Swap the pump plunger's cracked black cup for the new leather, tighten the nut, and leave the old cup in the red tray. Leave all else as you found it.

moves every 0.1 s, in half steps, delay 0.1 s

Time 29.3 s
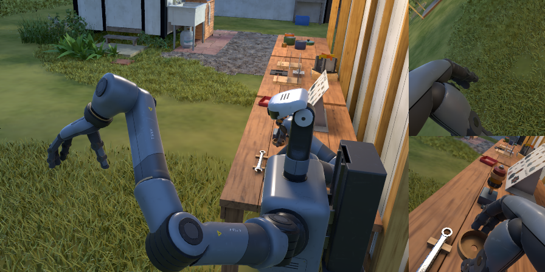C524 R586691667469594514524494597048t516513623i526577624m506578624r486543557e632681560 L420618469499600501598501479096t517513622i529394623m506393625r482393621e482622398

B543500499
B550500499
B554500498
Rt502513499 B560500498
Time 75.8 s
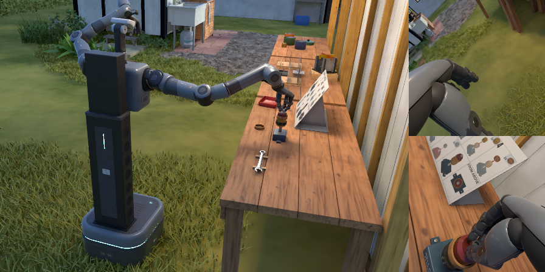C524 R604677741500600500588500547008t517533624i524556625m506560624r486543557e501659732 L384618924501600500469500405096t517513622i529394623m506393625r482393621e306622871

R500494500t499507498i500498499m500496498
R500494500
R498492499m500495498
R498492499
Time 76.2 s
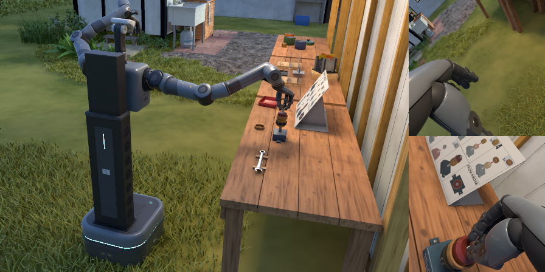C524 R604675741500600500588500547009t516533624i524556625m506561624r486543557e501659732 L384618924501600500469500405096t517513622i529394623m506393625r482393621e306622871

R500492500
hold
hold
R500496500
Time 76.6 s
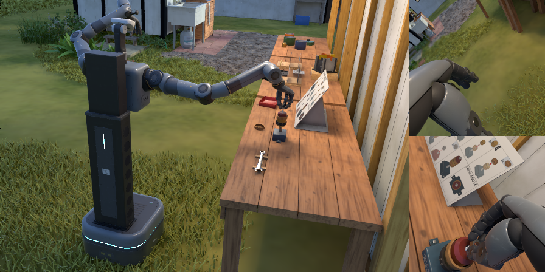C524 R604674741500600500588500547009t516533623i524556624m506561625r486543557e501658732 L384618924501600500469500405096t517513622i529394623m506393625r482393621e306622871

R497486498
R490478494500502500500
R462484470500512500500
R432494446500524500500e450554436
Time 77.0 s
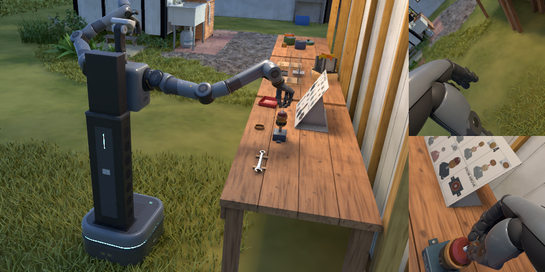C524 R603671740500600500589500546009t516533623i524556624m506561625r486543557e501657732 L384618924501600500469500405096t517513622i529394623m506393625r482393621e306622871

R417498432500528500500t501508498e433556428
R415502431500528500500t501509497i500497499m500494497e435552441
R417514435500530500500t501510497i500496499m500493497
R423530441502530501500
